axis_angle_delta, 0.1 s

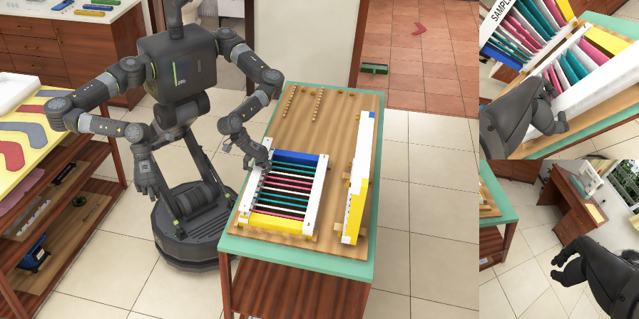R 462 -396 140, 1 0 -100, 93 -38 1, 9, tips 15 29 125, 24 51 126, 7 55 125, -10 43 56, -21 41 51. L 540 -9 89, -2 2 -100, -79 -61 0, 19, tips 17 -23 107, 17 -70 108, 7 -45 63, -10 -42 56, -22 -42 51. Base. Camera 1533 -793 1171, -64 45 -63, 60 80 -3

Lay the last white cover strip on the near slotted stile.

right position: 0.0 0.0 0.0; rotation: -0.61 -0.79 -0.02 0.1; gripper: 0.9; thumb: 0.0 0.0 0.0; index: 0.1 0.2 0.0; middle: 0.0 0.0 0.0; ring: 0.0 0.0 0.0; little: 0.0 0.0 0.0
left position: 0.0 0.0 -0.2; rotation: 0.73 -0.11 -0.68 0.7; gripper: 0.4; thumb: -0.1 -0.6 -0.2; index: 0.1 0.7 -0.2; middle: 0.0 0.0 0.0; ring: 0.0 -0.1 -0.1; little: 0.1 0.1 0.0
